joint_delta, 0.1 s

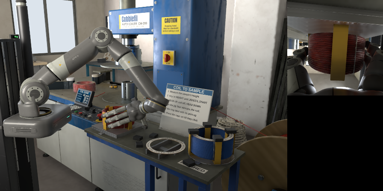R joints -31 50 -29 100 -82 -130 -34, 406 227 73, -75 51 -42, -56 -83 -2, 152, tips 0 -90 171, 30 93 173, 0 95 173, -30 117 161. Torso joints 664. Base. Camera 712 -1057 496, -14 96 -23, 99 14 -1

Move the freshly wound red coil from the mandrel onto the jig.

R503512502495501503494495t500535505i500474507m500471508r500503498 B500500500
